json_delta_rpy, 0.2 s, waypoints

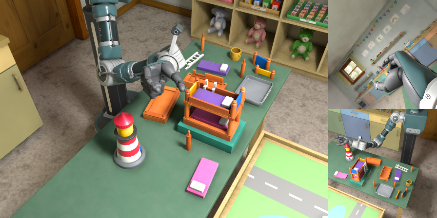R 498 -595 342, 73 -67 11, -67 -68 30, 33, tips 15 13 125, 15 80 126, 6 43 74, -10 40 66, -22 39 60. Base. Camera 726 -1114 832, -30 64 -70, 92 39 -3

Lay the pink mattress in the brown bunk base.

{"arm": {"position": {"x": 76.4, "y": -28.9, "z": 23.2}, "rotation": {"roll": -9.8, "pitch": 3.9, "yaw": 15.0}, "thumb": {"thumb_x": 0.0, "thumb_y": -0.1, "thumb_z": 0.0}, "index": {"index_x": 0.0, "index_y": 0.1, "index_z": 0.0}, "middle": {"middle_x": 0.0, "middle_y": 0.1, "middle_z": -0.4}, "ring": {"ring_x": 0.2, "ring_y": 0.1, "ring_z": -0.8}, "little": {"little_x": 0.3, "little_y": 0.0, "little_z": -0.5}}, "base": {"forward": 0.2, "left": 0.8, "turn_left": 0.0}}
